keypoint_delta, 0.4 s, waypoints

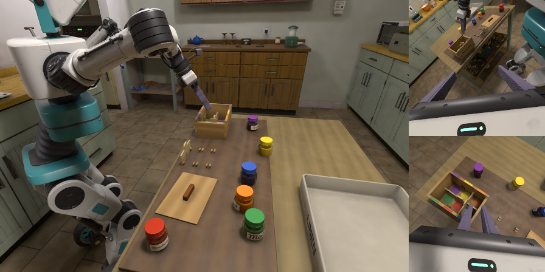R 4 333 876, 49 86 13, 25 0 -97, 25. L -373 206 1214, 55 65 -53, -80 22 -56, 128. Base. Camera 503, -1 48 88, 100 2 0

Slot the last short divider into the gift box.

R478503413459501536493500554 L500500500500500500500500500 B500500500
